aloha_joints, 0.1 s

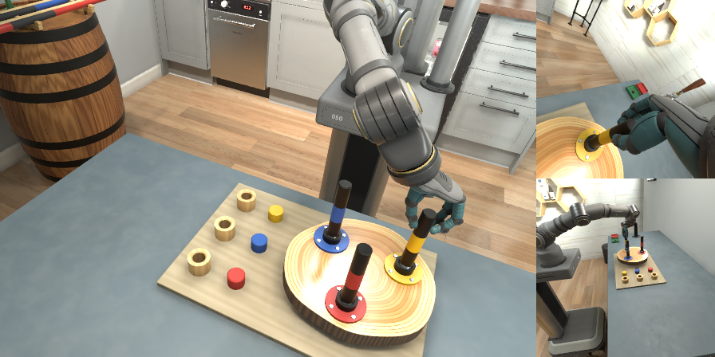R joints 13 64 54 54 -9 77 -89, 539 194 174, 0 0 -100, -34 94 0, 15, tips 13 26 104, 20 53 104, 5 54 104. Torso joints 574. Base. Camera 1002 128 577, -71 -30 -64, -43 90 6
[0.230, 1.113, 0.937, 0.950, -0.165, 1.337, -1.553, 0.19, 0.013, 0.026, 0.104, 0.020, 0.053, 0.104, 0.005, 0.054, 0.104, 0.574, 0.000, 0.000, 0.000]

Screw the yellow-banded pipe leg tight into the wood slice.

[0.382, 0.880, 0.894, 1.374, -0.064, 0.849, -1.163, 0.01, 0.014, 0.038, 0.101, 0.019, 0.050, 0.104, 0.005, 0.049, 0.103, 0.574, 0.000, 0.000, 0.000]
